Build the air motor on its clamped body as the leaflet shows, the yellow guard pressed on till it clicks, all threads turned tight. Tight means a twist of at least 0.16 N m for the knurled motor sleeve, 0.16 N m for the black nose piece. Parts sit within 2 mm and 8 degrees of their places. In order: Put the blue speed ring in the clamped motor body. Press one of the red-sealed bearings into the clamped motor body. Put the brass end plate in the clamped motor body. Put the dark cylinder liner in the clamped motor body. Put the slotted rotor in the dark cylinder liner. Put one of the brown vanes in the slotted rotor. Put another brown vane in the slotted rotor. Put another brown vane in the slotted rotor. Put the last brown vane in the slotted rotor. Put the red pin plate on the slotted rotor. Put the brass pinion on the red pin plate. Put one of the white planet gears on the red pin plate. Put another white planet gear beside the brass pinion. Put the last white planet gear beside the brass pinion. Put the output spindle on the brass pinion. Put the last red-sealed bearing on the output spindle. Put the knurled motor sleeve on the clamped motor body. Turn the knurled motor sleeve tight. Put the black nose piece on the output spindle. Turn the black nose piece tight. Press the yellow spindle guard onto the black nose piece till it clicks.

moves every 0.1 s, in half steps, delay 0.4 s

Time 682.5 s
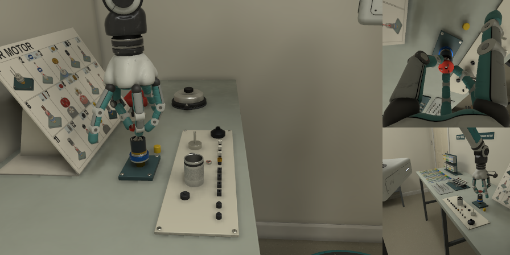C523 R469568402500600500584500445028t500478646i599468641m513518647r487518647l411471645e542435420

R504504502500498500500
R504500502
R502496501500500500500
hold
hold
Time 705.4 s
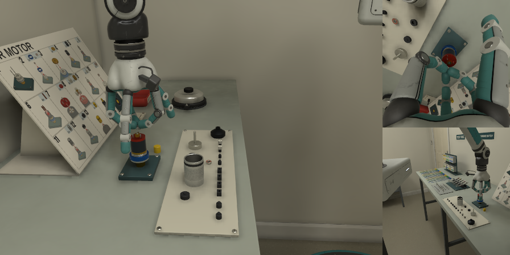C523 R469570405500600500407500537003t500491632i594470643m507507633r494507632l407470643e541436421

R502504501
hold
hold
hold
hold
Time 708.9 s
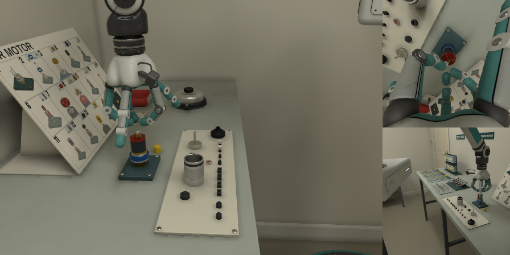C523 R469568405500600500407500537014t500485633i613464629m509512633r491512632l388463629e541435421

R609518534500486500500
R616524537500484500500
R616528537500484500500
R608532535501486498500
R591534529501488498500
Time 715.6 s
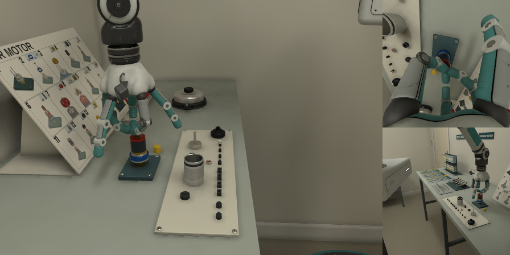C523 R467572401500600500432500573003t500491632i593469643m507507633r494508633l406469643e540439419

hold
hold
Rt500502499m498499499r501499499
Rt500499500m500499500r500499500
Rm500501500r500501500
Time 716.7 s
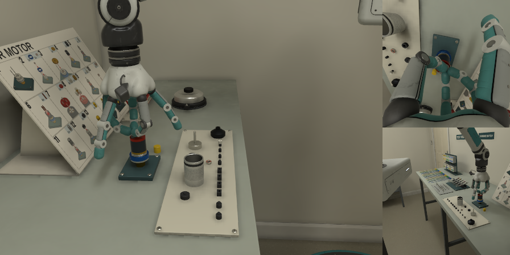C523 R467573401500600500432500573005t500490632i593469643m507507633r493508633l406469643e539440419

Ri507498494l494498495
R502488501i505498496l497499497
R502472501
R504470502l496499496
R504482502
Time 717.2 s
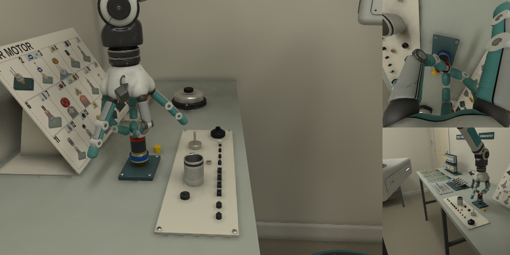C523 R467573401500600500432500573014t500485632i608465634m509512632r491512632l391464632e539440419

hold
hold
hold
R511492506500508500500t500498500m501502500r499502500
R521490511500520500500
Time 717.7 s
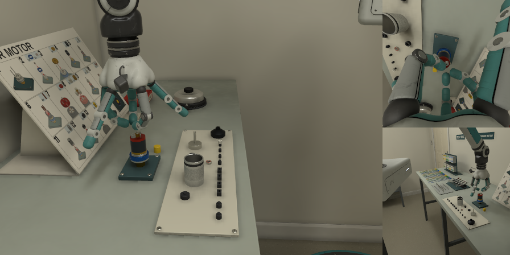C523 R467568401500600500432500573014t500485632i613463629m509512632r491512632l390464632e541437419

R546494525500544500500t500498500
R571502538500570500500
R588510547500588500500
R597516552500598500500
R600520554500600500500
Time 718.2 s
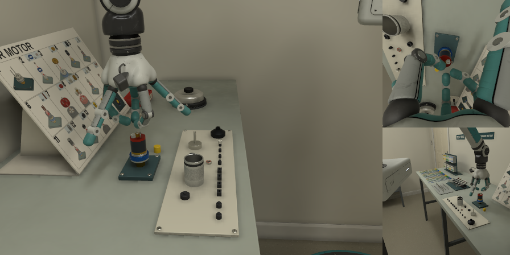C523 R469568402500600500437500577016t500484632i612463629m509513632r490513632l390464632e542435420

R600522551500600500500
R596526549500598500500
R590528548500592500500
R574530540501576498500
R556530530501558498500
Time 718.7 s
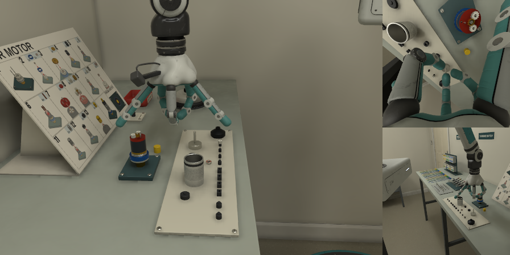C523 R491571414500600500511500599018t500483632i612463629m510514632r490514632l390464632e547424425

R536530517501534498500
R518528509500516500500
R507518504
hold
hold
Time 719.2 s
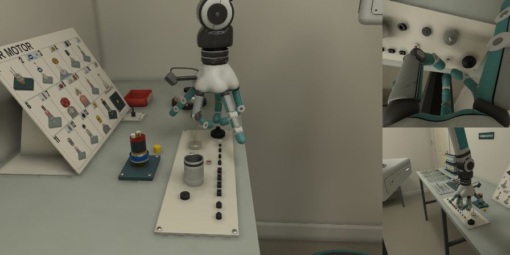C523 R512579425500600500576500565018t500483632i612463629m510514632r490514632l390464632e548421430

R502512501
R500524500
R501528498
R503522499
R504516502
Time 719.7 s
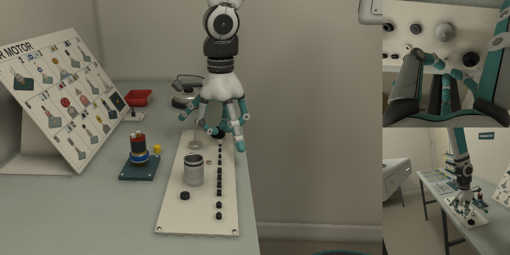C523 R514583426500600500581500559018t500483632i612463629m510514632r490514632l390464632e546424430

R502510501
R502506501
hold
hold
hold
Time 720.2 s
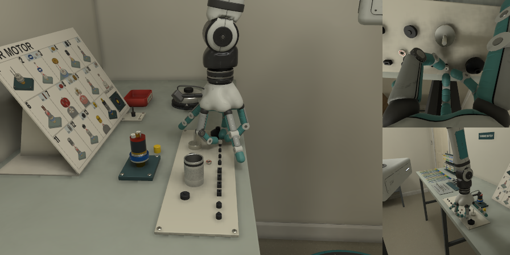C523 R513590426500600500581500559018t500483632i612463629m510514632r490514632l390464632e543429430

Rt500503500m498497500r502497500l497499497
Rt500505500m497496500r503496500
Rt500505500
Rt500505500m497496500r503496500
Rt500505500m497496500r503496500
Rt500505500m497496500r503496500l498499498
Rt500501499m499499499r501499499
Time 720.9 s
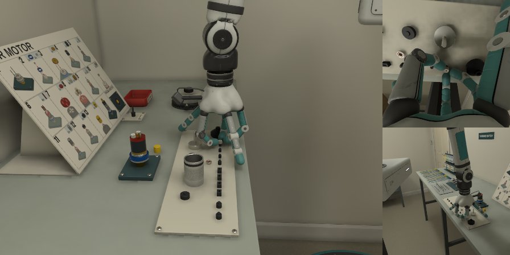C523 R513591426500600500581500559013t500486633i612463629m509512633r491512633l390464631e543430429

Rt500502497i499501501m498498497r502498497l499500499
Rt500503496i496502504m497498496r502497496l503501503
Rt500504497i494502505r503497497l505502505
R502496501t500503498i494502505m497498498l506502505
R504490502i494502505
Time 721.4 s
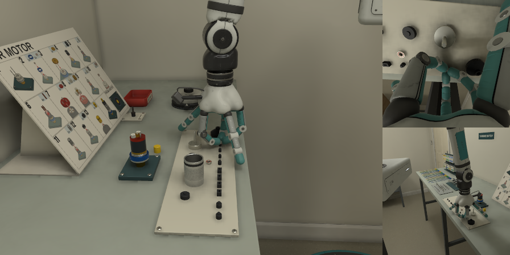C523 R513590426500600500581500559004t500491633i612463629m507508634r493509634l389464631e543430429

R504486502i494502505l503501502
R504484500i494502505m497498498
R497478496i496501502
R488464493t500502499i499500500l498499499
R465452481
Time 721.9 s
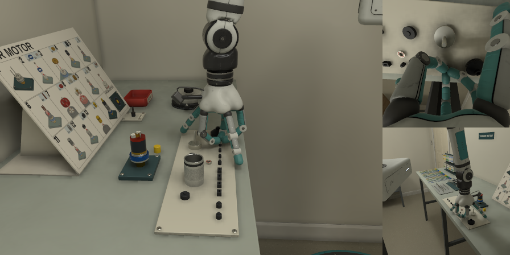C523 R513590426500600500581500559003t500491632i606466635m507507632r493508633l397467637e543429430

R436446463
R411448446500498500500
R397450438500496500500
R394456436l501500500
R395462437500498500500
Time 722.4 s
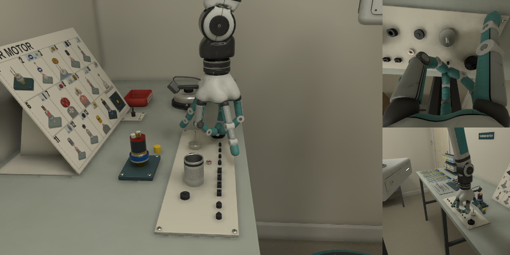C523 R510582424500600500581500559003t500491632i598468642m507507632r493508633l399467640e546424429

R409474445l502501501
R430484458499498502500l504502503
R453496473l505502503
R475506487
R491510495
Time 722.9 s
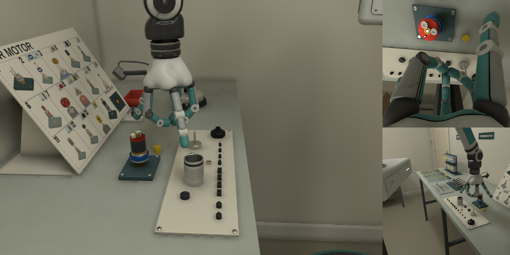C523 R483570408501600500579499561003t500491632i597468642m507507632r493508633l400467639e545428422

Rl502501501
hold
hold
R502500501
R500502500
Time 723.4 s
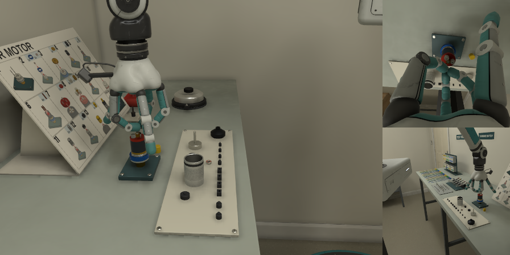C523 R471570401500600500579500562003t500491632i597468642m507507632r493508633l405469642e542436419

R502502501l501500500
R502502501
hold
hold
hold
